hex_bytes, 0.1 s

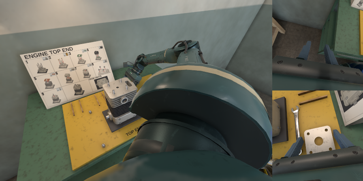R -71 482 573, -55 77 -33, -51 0 86, 91. L -472 347 -69, -35 74 57, 85 0 52, 40. Base. Head -62 41. Camera 513, 0 66 75, 100 0 0

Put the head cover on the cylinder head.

7FE800804800800800587800800800800800800A20800800800800800
